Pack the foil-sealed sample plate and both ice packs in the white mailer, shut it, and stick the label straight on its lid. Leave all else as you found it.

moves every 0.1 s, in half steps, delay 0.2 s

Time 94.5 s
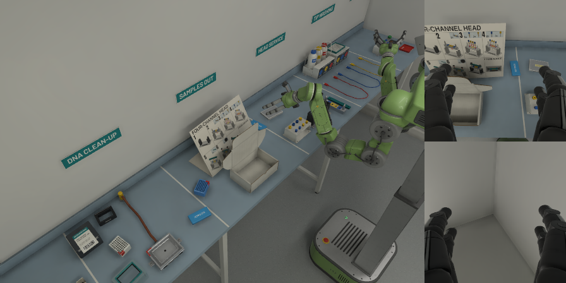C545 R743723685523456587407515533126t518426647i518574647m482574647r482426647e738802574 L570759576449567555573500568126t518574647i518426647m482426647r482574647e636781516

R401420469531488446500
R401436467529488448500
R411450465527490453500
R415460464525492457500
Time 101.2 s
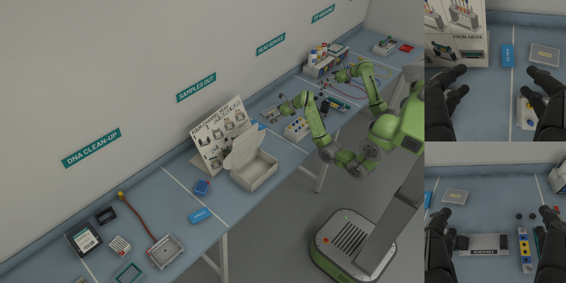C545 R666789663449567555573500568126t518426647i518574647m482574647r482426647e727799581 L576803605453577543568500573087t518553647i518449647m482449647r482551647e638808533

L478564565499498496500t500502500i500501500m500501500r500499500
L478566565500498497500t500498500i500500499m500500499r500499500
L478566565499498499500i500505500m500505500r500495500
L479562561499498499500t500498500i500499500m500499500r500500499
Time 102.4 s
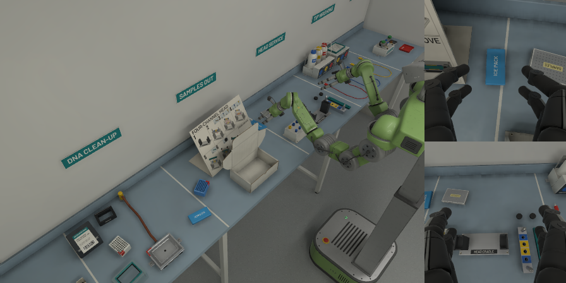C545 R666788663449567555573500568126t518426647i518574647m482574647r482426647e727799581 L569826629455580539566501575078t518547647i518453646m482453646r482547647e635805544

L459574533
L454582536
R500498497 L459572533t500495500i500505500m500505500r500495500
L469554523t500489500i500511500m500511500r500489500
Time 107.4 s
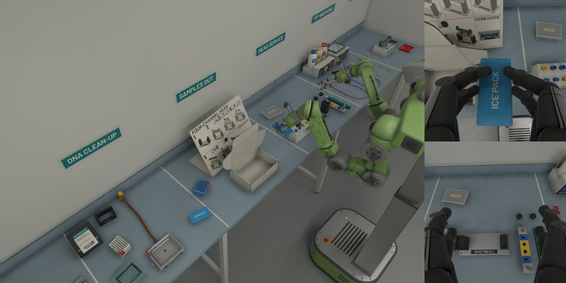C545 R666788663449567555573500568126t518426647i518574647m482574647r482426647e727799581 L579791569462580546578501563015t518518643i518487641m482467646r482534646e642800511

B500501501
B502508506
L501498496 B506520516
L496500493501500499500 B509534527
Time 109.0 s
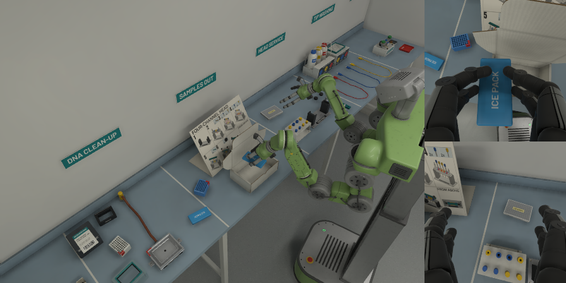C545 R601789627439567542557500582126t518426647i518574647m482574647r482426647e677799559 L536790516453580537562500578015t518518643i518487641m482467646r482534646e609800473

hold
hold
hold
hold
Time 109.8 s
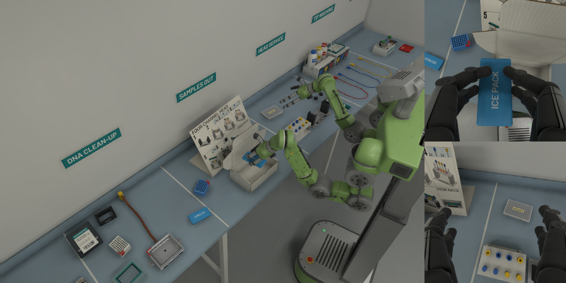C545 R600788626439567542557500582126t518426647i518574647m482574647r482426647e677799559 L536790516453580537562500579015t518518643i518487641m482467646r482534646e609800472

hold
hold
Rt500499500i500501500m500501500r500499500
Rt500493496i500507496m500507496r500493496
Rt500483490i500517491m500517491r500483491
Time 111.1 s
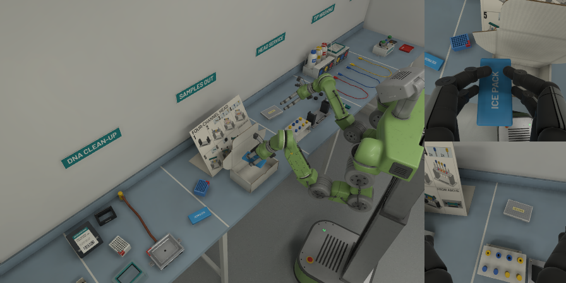C545 R600788626439567542557500582126t518399627i518602629m482602629r482398629e677799559 L535791516453580537562500579015t518518643i518487641m482467646r482534646e609800472

R490566558493522493500t500512509i500487508m500487508r500513508 L519570555500510500500t500505501i500494502m500516496r500484496
R489566559493522493500t500511509i500487508m500487508r500513508 L519568555501512501500t500506501i500493502m500514497r500486497
R490566558493520493500t500512509i500488508m500488508r500512508 L520568554501512501500t500505501i500494502m500512498r500487498
R492564557493520493500t500502501i500497501m500497501r500503501 L522566552500510500500i500495501m500511498r500488498
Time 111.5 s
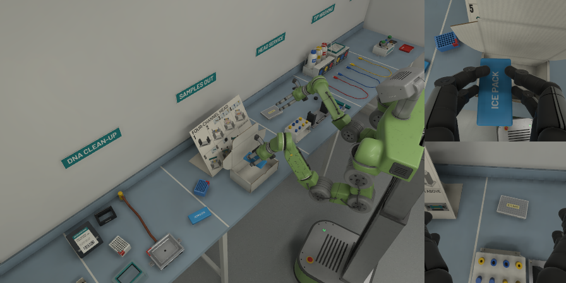C545 R598802638449572546568501573126t518410636i518591636m482591636r482409636e673800563 L539804527455580540567500574024t518523644i518482643m482467646r482534646e613809474

R493564555493522493500t500506503i500492504m500492504r500508504e485500516 L520564551500510500500t500502501i500496501r500489498e513538507
R492566557494522494500t500503502i500497502m500497502r500503502e490494510 L519560547501510501500t500502500m500510498e511536506
R490566558493522493500t500501501 L511536528t500502500r500490498
R492560554494520492500t500503501i500494503m500494503r500506503 Li500498500m500509498
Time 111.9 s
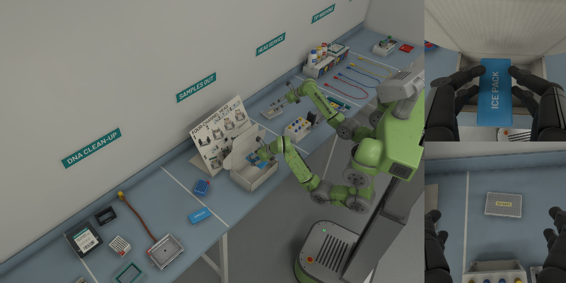C545 R596817651460577549578501562126t518417640i518583641m482583641r482418641e669799568 L543819538458580543573501569033t518526645i518477645m482467646r482534646e617818475

R496536533499512496500t500499499i500501499m500501499r500499499
R500512508t500502502i500497502m500497502r500503502 L501498496
Rt500499500i500503499m500503499r500497499
Rt500501501i500499501m500499501r500501501
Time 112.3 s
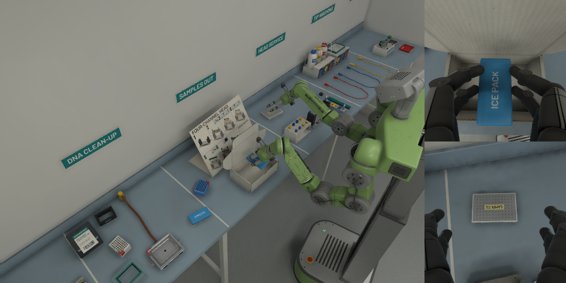C545 R595826659467580550584500555126t518417641i518581642m482581642r482419642e665798573 L543820540458580544573501568036t518528645i518476645m482466646r482534646e617818475

Rt500499500i500502499m500502499r500498499 Lr500491499
hold
L500500500
R499498499 L499500501
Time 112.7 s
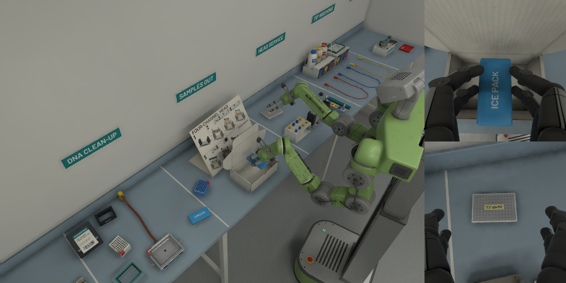C545 R595825658467580550584500555126t518417642i518582642m482582642r482418642e665799572 L543820539458580544573501568036t518528645i518475645m482467646r482534646e617818475

hold
R501498499
Lm500509499
hold
hold
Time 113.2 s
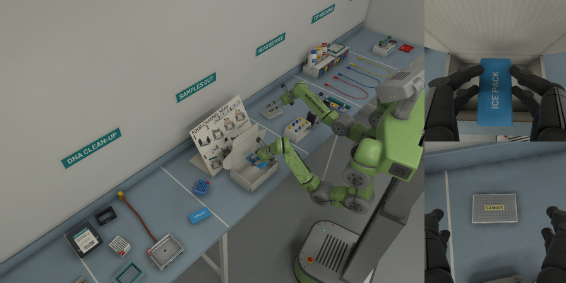C545 R594825658467580550584500555126t518417642i518582641m482582641r482418641e665798573 L543820540458580544573500568036t518528645i518475645m482466646r482534647e617818475

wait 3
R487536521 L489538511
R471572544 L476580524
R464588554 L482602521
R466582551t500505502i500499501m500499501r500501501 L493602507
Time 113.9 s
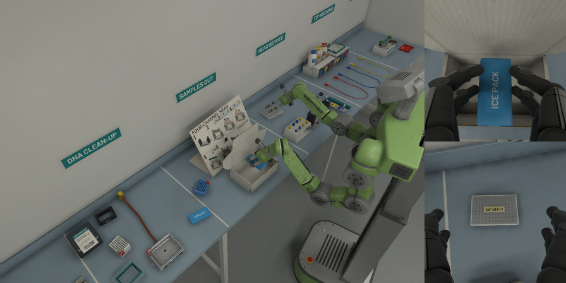C545 R592833663468580550584500554126t518417642i518582641m482582641r482418641e662799576 L541828542459580544573500568036t518528645i518475645m482466646r482534647e617821475

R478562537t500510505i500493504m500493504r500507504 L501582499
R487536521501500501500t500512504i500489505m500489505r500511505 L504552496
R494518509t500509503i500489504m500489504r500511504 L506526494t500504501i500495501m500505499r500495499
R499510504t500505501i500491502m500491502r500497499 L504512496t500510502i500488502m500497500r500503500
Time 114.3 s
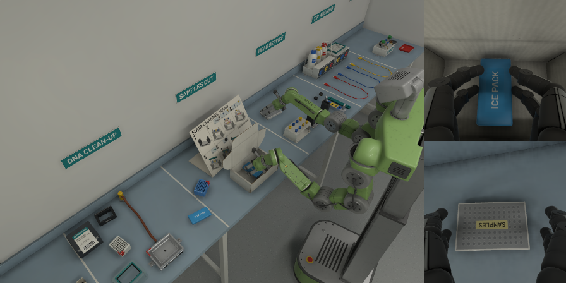C545 R585847672468580550584500555126t518426646i518577644m482577644r482422644e657800582 L539846544459580544573501568036t518528645i518475645m482466646r482534647e621827472

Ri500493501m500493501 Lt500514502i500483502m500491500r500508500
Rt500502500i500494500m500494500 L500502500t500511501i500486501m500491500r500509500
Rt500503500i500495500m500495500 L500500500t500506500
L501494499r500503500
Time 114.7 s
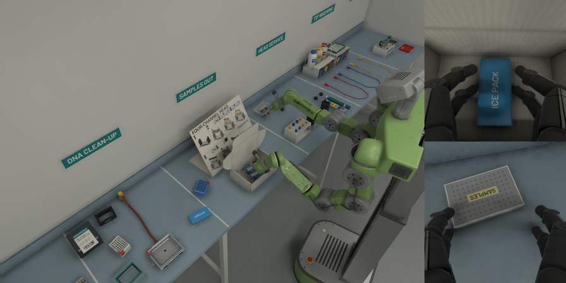C545 R585849673467580550584500555119t518432647i518566647m482566647r482420644e657800583 L540848543458580544573501568064t518541647i518460647m482460647r482540647e622827472

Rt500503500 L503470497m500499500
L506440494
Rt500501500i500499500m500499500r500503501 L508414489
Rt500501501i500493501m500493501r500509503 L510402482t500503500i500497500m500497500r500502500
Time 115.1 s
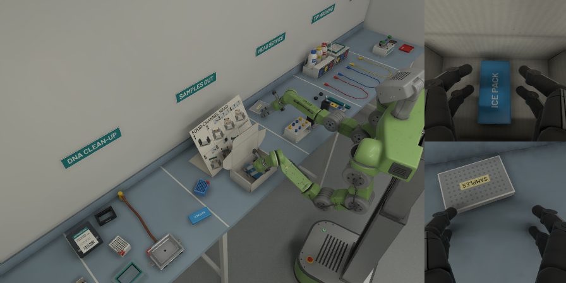C545 R585849673467580550584500555112t518435647i518563647m482563647r482420643e657800583 L540842543458579544573501568069t518543647i518457647m482457646r482543647e621825473

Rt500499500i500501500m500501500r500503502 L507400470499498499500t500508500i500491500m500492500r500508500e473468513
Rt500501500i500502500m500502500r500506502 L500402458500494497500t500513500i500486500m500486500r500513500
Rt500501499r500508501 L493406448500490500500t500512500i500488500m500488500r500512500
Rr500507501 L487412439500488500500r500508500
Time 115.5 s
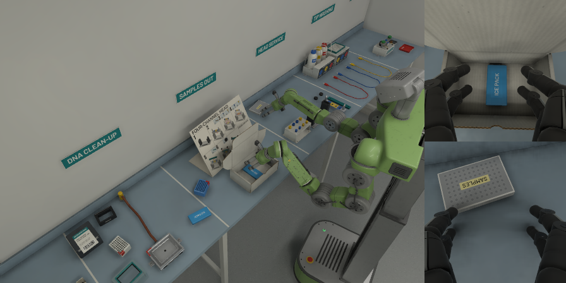C545 R585849673467580550584500555110t518436647i518562647m482562647r482425646e657800583 L541820537458580543572500570085t518551647i518449647m482450647r482550647e617818475

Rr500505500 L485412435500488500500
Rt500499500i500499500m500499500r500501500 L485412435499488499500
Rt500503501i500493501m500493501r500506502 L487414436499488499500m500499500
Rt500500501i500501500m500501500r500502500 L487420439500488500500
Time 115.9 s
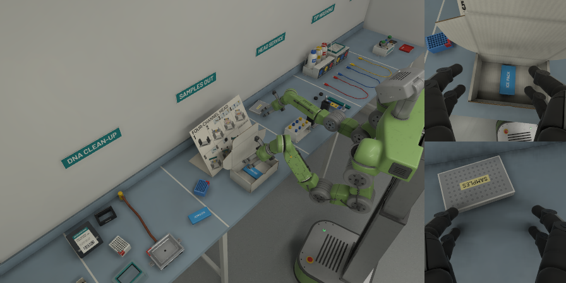C545 R585848673467580550584500555110t518437646i518563647m482563647r482433647e657800583 L538801524454580540565500576099t518558647i518443647m482443647r482558647e612808474

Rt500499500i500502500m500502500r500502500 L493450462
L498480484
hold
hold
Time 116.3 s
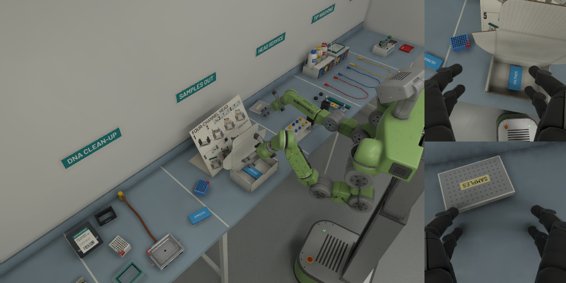C545 R585848673467580550584500555110t518436647i518563647m482563647r482436647e657800583 L536790515452580537561500579099t518558647i518442647m482442647r482558647e610800472

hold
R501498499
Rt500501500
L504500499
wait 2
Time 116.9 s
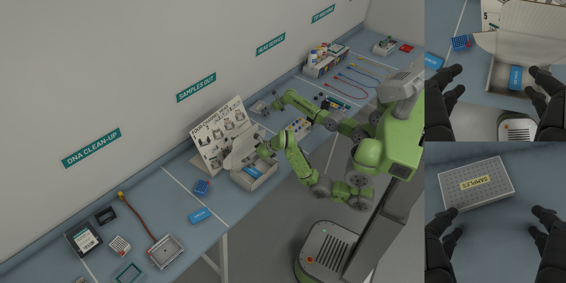C545 R585849673467580550584500555110t518437647i518563647m482563647r482436647e657800583 L536790516452580537561500579099t518558647i518442647m482442647r482558647e610800472

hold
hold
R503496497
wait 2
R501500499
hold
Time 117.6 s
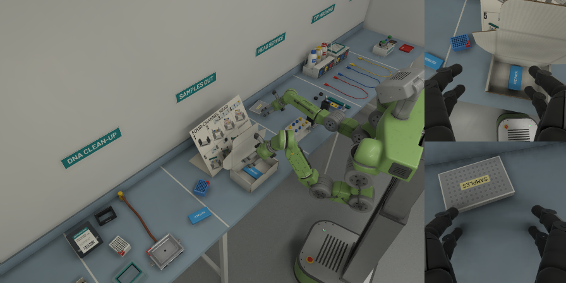C545 R585848673467580550584500555110t518437647i518563647m482563647r482436647e657800583 L536790516452580537561500579099t518558647i518442647m482442647r482558647e610800472

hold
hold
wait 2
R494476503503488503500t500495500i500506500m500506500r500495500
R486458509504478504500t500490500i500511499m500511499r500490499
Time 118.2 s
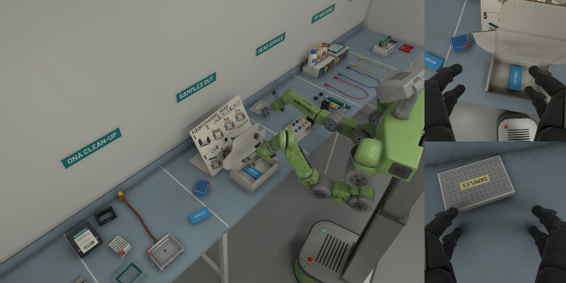C545 R585848673467580550584500555110t518437647i518563647m482563647r482436647e657800583 L536790516452580537561500579099t518558647i518442647m482442647r482558647e610800472

R473458519506474506500t500488498i500515496m500515496r500485496
R461472526506472506500t500485494i500514494m500514494r500486494
R454484533506472506500t500489495
R452492534506474506500
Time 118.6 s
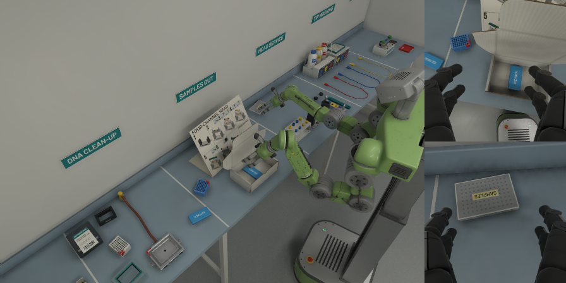C545 R579841676456577546572500569126t518423645i518578644m482578644r482422644e656796588 L536790516452580537561500579099t518558647i518442647m482442647r482558647e610800472

R455510531504484504500t500499499i500502499m500502499r500498499
R462526527503494503500t500510504i500498501m500498501r500501501
R470532521t500518506i500493505m500493505r500507505 L501498496
R480528514t500512504i500489505m500489505r500511505
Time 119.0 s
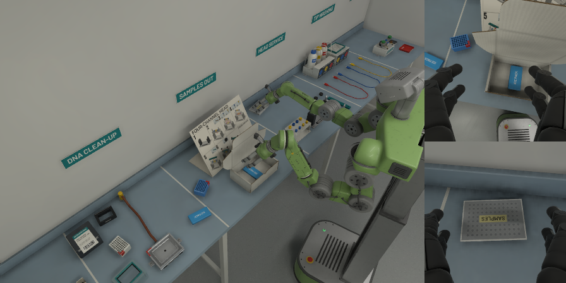C545 R569843684448575542563500578126t518419642i518583641m482583641r482417641e649789597 L536791516452580537561500579099t518558647i518442647m482442647r482558647e610800472

R489518506t500504502i500489504m500489504r500512504
R494508500t500499500i500488502m500488502r500512502e492500509 Le497498503
R500502497i500493501m500493501r500507501
Rt500503500i500495500m500500501r500500501
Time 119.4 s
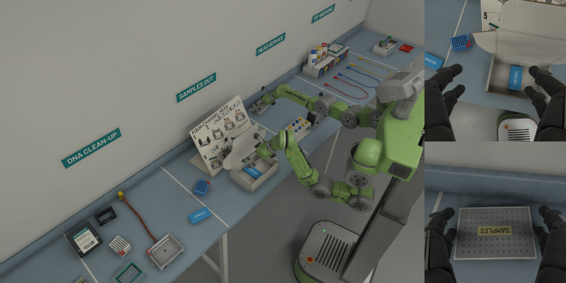C545 R565848687448574542563500578123t518430647i518570647m482571646r482430646e646785601 L536790516452580537561500579099t518558647i518442647m482442647r482558647e610800472

Ri500497500m500500501r500500501
Rt500503500
Rt500503500
Rt500500501i500499500m500497501r500502501
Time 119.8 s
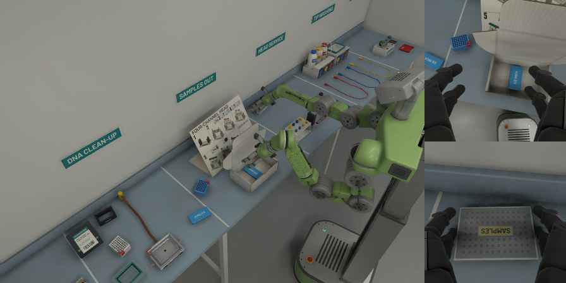C545 R565848687448574542563500578113t518435647i518564647m482572646r482429646e646786601 L536790516452580537561500579099t518558647i518442647m482442647r482558647e610800472

R503498497t500502501i500493501m500491502r500508502
Rt500505502i500489502m500487504r500513504
Ri500490502r500513503
hold
Rr500512503
Rm500488503
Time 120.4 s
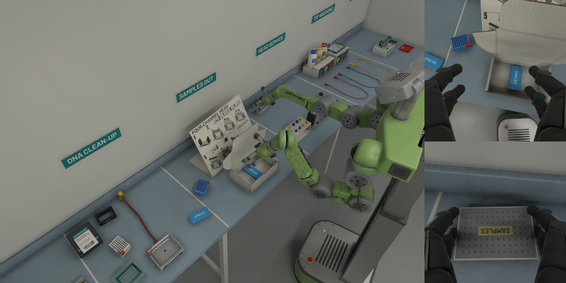C545 R565848687448574542563500578099t518439649i518554649m482570647r482430647e646786601 L536790516452580537561500579099t518558647i518442647m482442647r482558647e610800472

hold
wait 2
R503478494t500505500i500493500m500481504r500518504 Le492504506
R504452493t500511501i500484500m500473505r500527505e507504493
R508420491t500511501i500484500m500472505r500528505
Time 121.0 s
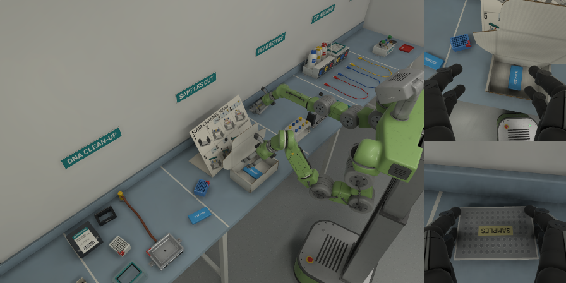C545 R565848687448574542563500578096t518440649i518552649m482570647r482431647e646786601 L536790516452580537561500579099t518558647i518442647m482442647r482558647e610800472

R515404484m500472504
R522398474500498500500r500528504
R529408462
R535424447500498500500
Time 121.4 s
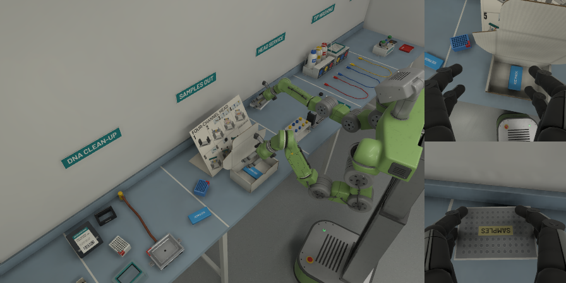C545 R567831685448574542563500578069t518452650i518536649m482569647r482431647e649787597 L536790516452580537561500579099t518558647i518442647m482442647r482558647e610800472

R539440435500496500500
R545452426
R549456419497496500500
R552458413497494500500e539524449
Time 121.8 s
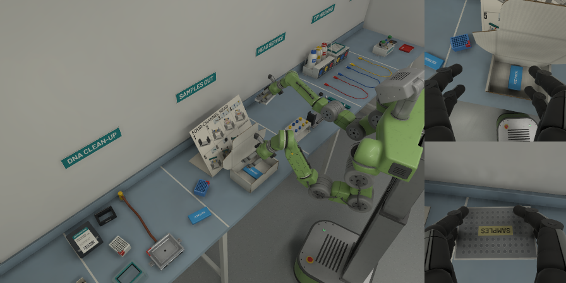C545 R575816673447574542561500579067t518452650i518535649m482569647r482431647e657791587 L536790516452580537561500579099t518558647i518442647m482442647r482558647e610800472

R553458412499494499500e539522449
R552458413499494499500e536516449
R552458413499494499500e536508452
R552458413e534512455
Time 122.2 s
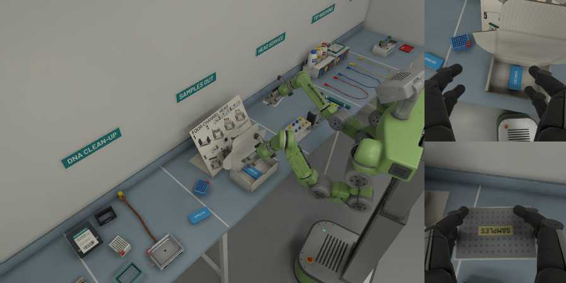C545 R586807654445574540559500581067t518452650i518535649m482569647r482431647e665796575 L536790516452580537561500579099t518558647i518442647m482442647r482558647e610800472

R552458413499496499500
R550460415499494499500
R552458413497494500500
R552460413497494500500
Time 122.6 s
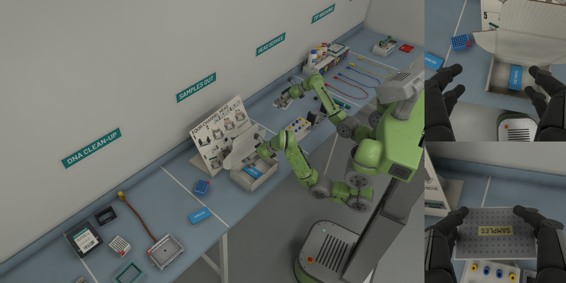C545 R597798636444574538556499583067t518452650i518535649m482569647r482431647e674799564 L536790516452580537561500579099t518558647i518442647m482442647r482558647e609801472

R549462419
R529476450499496499500
R510492482
Re476520527
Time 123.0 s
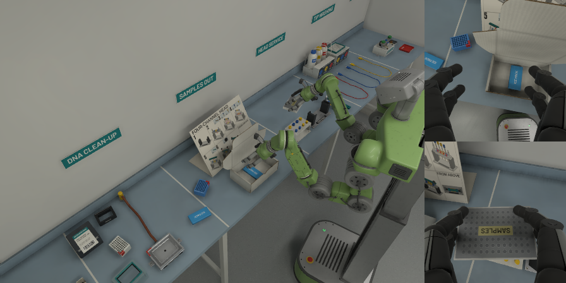C545 R607790618442573537553500585067t518452650i518535649m482569647r482431647e678801558 L536790515452580537561500579099t518558647i518442647m482442647r482558647e609801472

R500500500499500499500
hold
hold
B499503499
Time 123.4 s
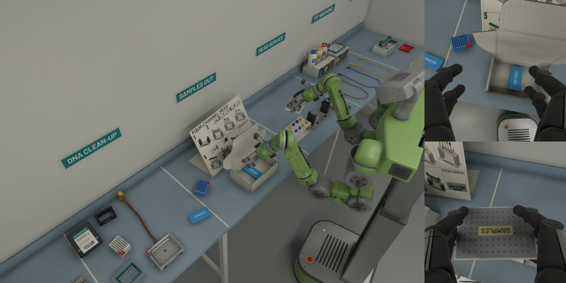C545 R607790618443574536553500585067t518452650i518535649m482569647r482431647e678801558 L536791516452580537561500579099t518558647i518442647m482442647r482558647e609801472

B497511495
B494522490
B491533485
B488543481
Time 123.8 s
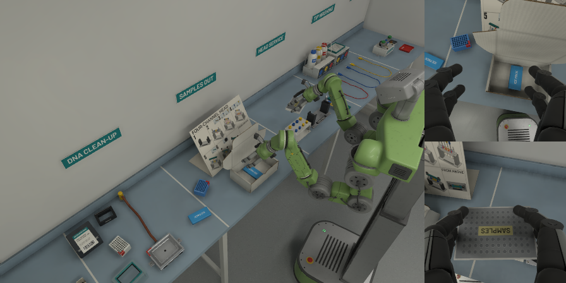C545 R608790617443574536554500584067t518452650i518535649m482569647r482431647e678801554 L536790515453580537562501578099t518558647i518443647m482442647r482558647e608801469

B486551478
B485556475
B484559473
B484561472
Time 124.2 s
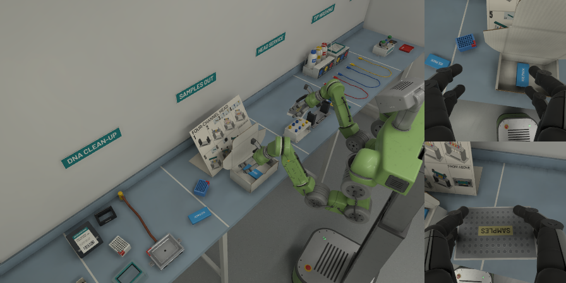C545 R608790601446574539558500581067t518452650i518535649m482569647r482431647e674801533 L530790504455580540567500575099t518558647i518442647m482442647r482558647e599801453

B484560473
B485558474
B486553476
B488547479
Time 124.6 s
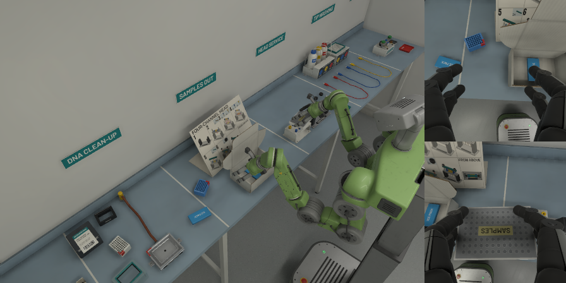C545 R608790581449574544565500576067t518452650i518535649m482569647r482431647e668801509 L522790491459580544573500569099t518558647i518442647m482442647r482558647e587801435

B489538483
B492528487
B495518491
hold
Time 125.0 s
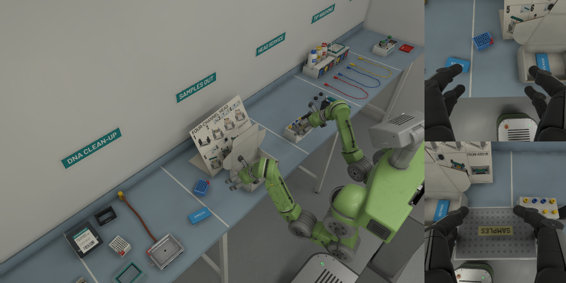C545 R606790566452574547569500572067t518452650i518535649m482569647r482431647e663801493 L515791481461580547577500564099t518558647i518442647m482442647r482558647e578801424

hold
hold
hold
hold
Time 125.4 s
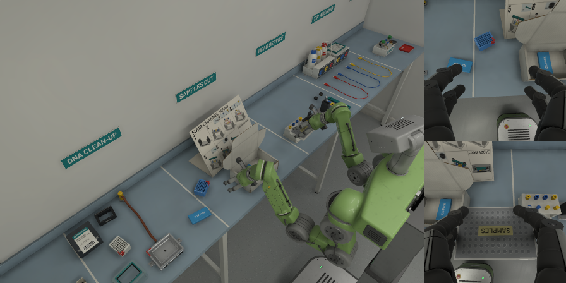C545 R607790565452574547570500571067t518452650i518535649m482569647r482431647e663801492 L514790481462580547577500563099t518558647i518442647m482442647r482558647e577801423

hold
hold
hold
hold
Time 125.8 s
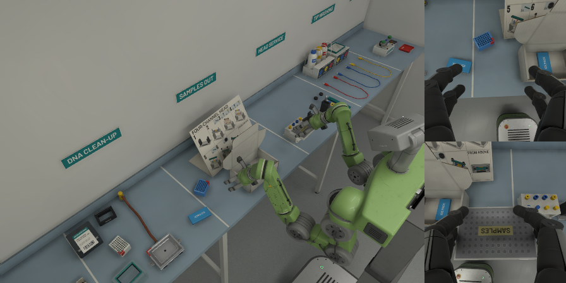C545 R607790565452574547570500571067t518452650i518535649m482569647r482431647e663801491 L514790481462580547577500563099t518558647i518442647m482442647r482558647e577801423

hold
hold
hold
hold
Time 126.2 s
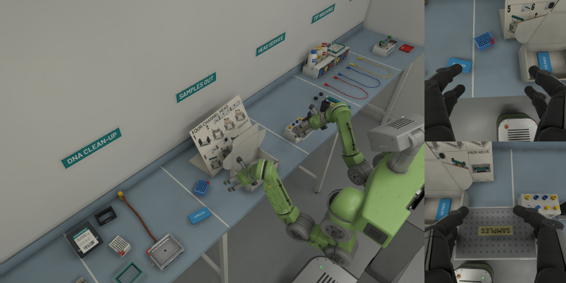C545 R607790565452574547570500571067t518452650i518535649m482569647r482431647e663801491 L514790481462580547577500563099t518558647i518442647m482442647r482558647e577801423

hold
hold
hold
R467516485 L470524485500504500500t500502500i500497500m500498500r500502500
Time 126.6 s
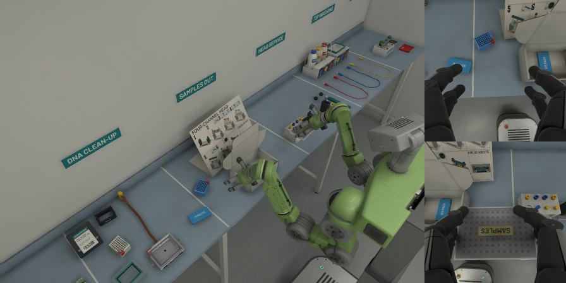C545 R607790565452574547570500571067t518452650i518535649m482569647r482431647e663801491 L514790481462580547577500563099t518558647i518442647m482442647r482558647e577801423

R432532469500502500500t500497499i500505500m500477504r500523504 L442548471499506499500t500508500i500492500m500492500r500508500
R414538462t500494499i500508500m500480504r500520504 L426558464499508499500t500513500i500487500m500487500r500513500
R414536462t500493499i500510500m500483504r500517504 L426558464500508500500t500512500i500487500m500486500r500514500
R416536462t500494500i500508500m500484504r500516504 L429558464500506500500t500508500
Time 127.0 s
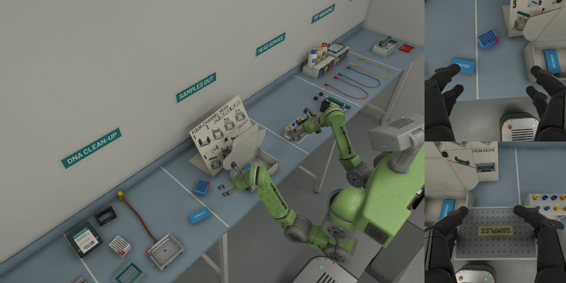C545 R595796560453574547571500570074t518449649i518539649m482569647r482431647e659804489 L504799477464581547580500560115t518566647i518434647m482434647r482566647e572804421

R421536464501502501500t500496500i500507500m500485504r500515504e486506494 L433556465499506501500m500497500e465526487
R422536465t500497500i500505500m500486503r500514503 L433556465499508501500
R421538464500502500500i500504500m500487503r500513503 L432556466500508500500
R419538462t500498500 L431556465500506500500
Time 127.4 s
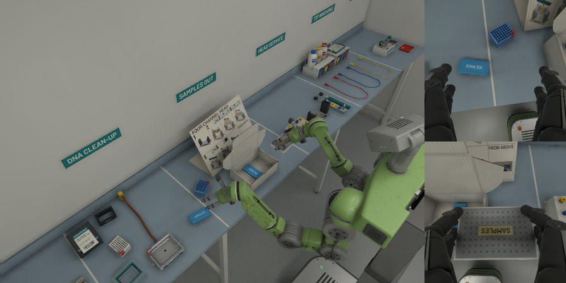C545 R577804553454574548572499570089t518443649i518548649m482570647r482431647e654806486 L489812469468581549583500555126t518574647i518426647m482426647r482575647e565809418

R419538465i500502500m500488503r500512503 L433556468497506500500
R419536465500500503500 L452540475499504501500
R421536464500502503500 L473522485499502501500
R422536465 L491508494
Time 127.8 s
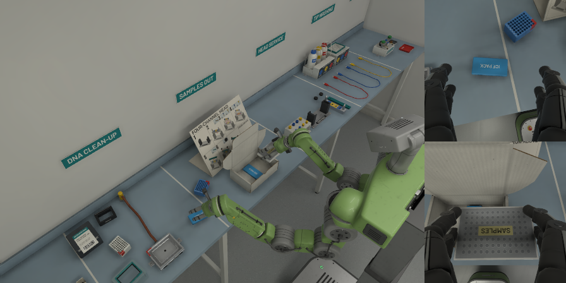C545 R558813546455575549573499569094t518441649i518551649m482570647r482431647e645807485 L475823463471582550586499551126t518574647i518426647m482426647r482574647e558811415

R429534469i500501500
R457520480 L503498500
R487506493
Re479534507
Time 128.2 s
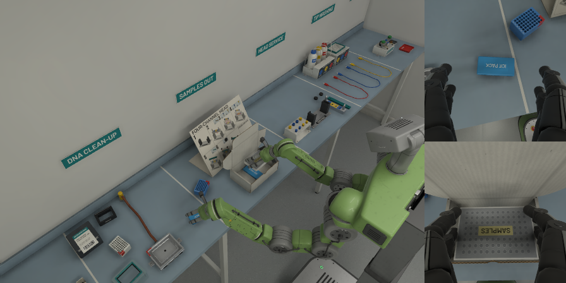C545 R543820539455574549573499568094t518441649i518551649m482570647r482431647e637806484 L473825462471582549586500551126t518574647i518426647m482426647r482575647e557811415

L506496500
hold
hold
R504498501
